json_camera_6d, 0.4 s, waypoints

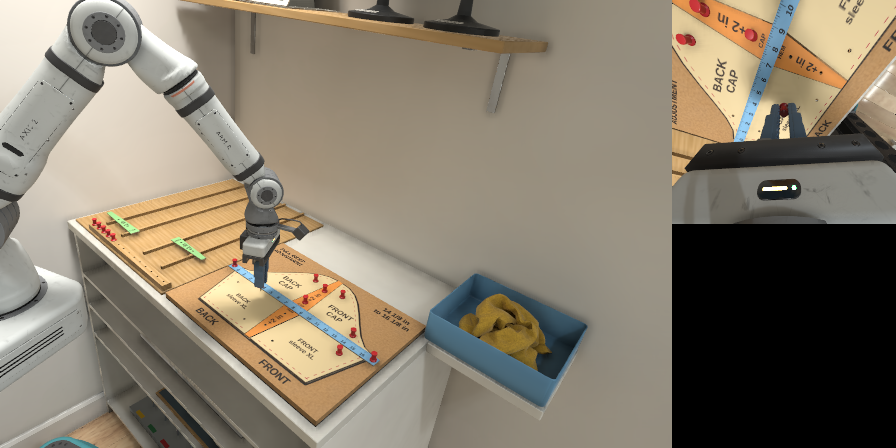R -168 125 994, -10 88 45, -19 43 -88, 12. Base. Camera 665, 10 -89 -45
{"arm": {"position": [-0.168, 0.125, 0.994], "rotation": [0.976, 0.177, -0.126, -0.192, 0.431, -0.882], "gripper": 0.012}, "base": [0.000, 0.000, 0.000]}

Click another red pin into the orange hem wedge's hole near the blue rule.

{"arm": {"position": [-0.113, 0.164, 0.982], "rotation": [0.977, 0.173, -0.128, -0.192, 0.430, -0.882], "gripper": 0.000}, "base": [0.000, 0.000, 0.000]}
